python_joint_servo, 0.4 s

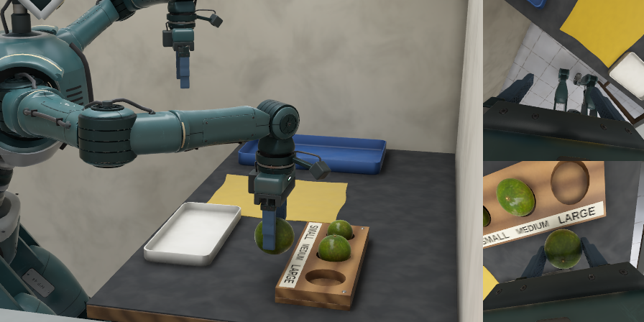R joints 94 64 -96 90 -88 87 -129, 481 -385 82, 0 1 -100, -42 -91 -1, 65. L joints 125 50 -98 115 118 -98 65, 368 195 256, 0 0 -100, 0 -100 0, 110. Torso joints 317. Base. Camera 226 -1685 606, 14 95 -28, 99 -15 0
right.servo_j([1.645, 1.122, -1.677, 1.575, -1.530, 1.525, -2.258])
right.gripper.move(0.065)
left.servo_j([2.186, 0.878, -1.715, 2.001, 2.064, -1.710, 1.130])
left.gripper.move(0.110)
torso.move(0.317)
base.move(0.000, 0.000, 0.000)

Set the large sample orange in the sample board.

right.servo_j([1.599, 0.955, -1.660, 1.095, -1.521, 1.512, -2.571])
right.gripper.move(0.061)
